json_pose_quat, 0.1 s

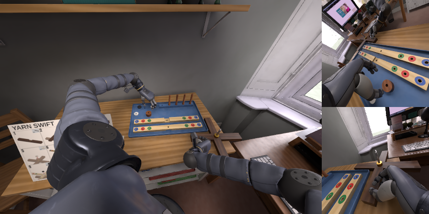R 522 147 34, 55 58 -60, 74 -68 1, 1, tips 19 34 124, 17 56 124, 6 44 73, -10 41 65, -21 39 58. L 437 529 103, 0 -1 -100, -36 93 -1, 53, tips 15 -13 124, 24 -80 125, 6 -81 125, -10 -40 66, -22 -39 59. Base. Head 46 44. Camera 104 59 638, 50 52 -69, 72 -69 0
{"right": {"position": [0.522, 0.147, 0.034], "rotation": [0.174, -0.817, -0.363, -0.412], "gripper": 0.001, "thumb": [0.019, 0.034, 0.124], "index": [0.017, 0.056, 0.124], "middle": [0.006, 0.044, 0.073], "ring": [-0.010, 0.041, 0.065], "little": [-0.021, 0.039, 0.058]}, "left": {"position": [0.437, 0.529, 0.103], "rotation": [0.001, -0.183, 0.983, -0.004], "gripper": 0.053, "thumb": [0.015, -0.013, 0.124], "index": [0.024, -0.080, 0.125], "middle": [0.006, -0.081, 0.125], "ring": [-0.010, -0.040, 0.066], "little": [-0.022, -0.039, 0.059]}, "base": [0.000, 0.000, 0.000], "head": [0.803, 0.763]}

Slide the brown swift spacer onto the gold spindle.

{"right": {"position": [0.520, 0.147, 0.022], "rotation": [0.175, -0.822, -0.364, -0.401], "gripper": 0.006, "thumb": [0.015, 0.032, 0.124], "index": [0.015, 0.061, 0.125]}, "left": {"position": [0.435, 0.538, 0.084], "rotation": [0.000, -0.184, 0.983, -0.001], "little": [-0.021, -0.039, 0.060]}}
